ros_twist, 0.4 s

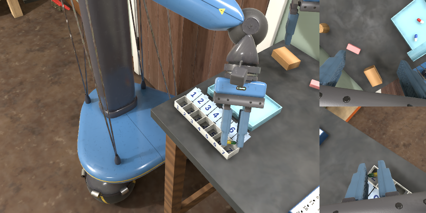R 582 -74 49, 46 -45 -76, -70 -72 0, 21. L 534 193 156, 12 -3 -99, -75 -65 -8, 94. Camera 800 -410 568, -54 38 -75, 58 82 0

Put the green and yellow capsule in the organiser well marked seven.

right_twist: {linear: {x: -0.002, y: 0.001, z: -0.018}, angular: {x: 0.00, y: 0.00, z: 0.00}}
right_gripper: {position: 0.019}
left_twist: {linear: {x: 0.000, y: 0.000, z: 0.000}, angular: {x: 0.00, y: 0.00, z: 0.00}}
left_gripper: {position: 0.094}
